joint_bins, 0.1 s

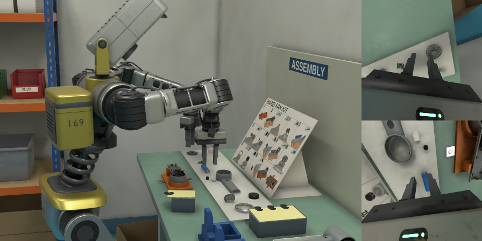R joints 95 -5 -115 66 -74 69 -9, 468 63 55, -1 0 -100, -97 26 1, 30. L joints 95 48 -110 84 -85 74 -15, 501 284 67, 0 0 -100, 77 63 0, 30. Torso joints 369. Base. Camera -391 -1391 604, 44 87 -23, 89 -45 1

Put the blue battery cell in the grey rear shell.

125 121 129 119 129 130 127 69 128 128 128 128 128 128 128 71 128 128 128 128
